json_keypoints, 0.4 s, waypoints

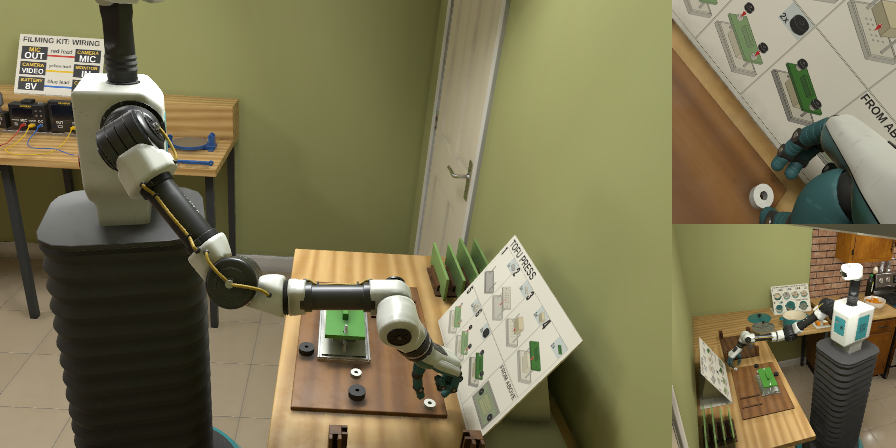R 569 -485 54, 1 0 -100, 100 7 1, 34, tips 15 22 125, 24 71 126, 6 71 125, -10 40 66, -21 39 60. Base. Camera 109 -1273 816, 26 87 -42, 96 -26 6
{"arm": {"points": [567.8, -485.0, 174.2, 542.4, -487.1, 53.9, 595.9, -483.3, 54.5], "thumb": [15.3, 22.5, 124.5], "index": [24.2, 70.9, 125.8], "middle": [6.2, 71.4, 125.3], "ring": [-9.6, 40.3, 65.9], "little": [-21.5, 39.4, 59.6]}, "base": [0.0, 0.0, 0.000]}

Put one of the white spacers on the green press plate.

{"arm": {"points": [566.7, -484.7, 145.5, 546.9, -486.6, 25.3, 589.5, -483.6, 25.8], "thumb": [15.3, 28.5, 124.5], "index": [24.2, 63.9, 125.8], "middle": [6.2, 66.4, 125.3], "ring": [-9.7, 40.3, 65.6], "little": [-21.3, 39.4, 59.6]}, "base": [0.0, 0.1, 0.000]}
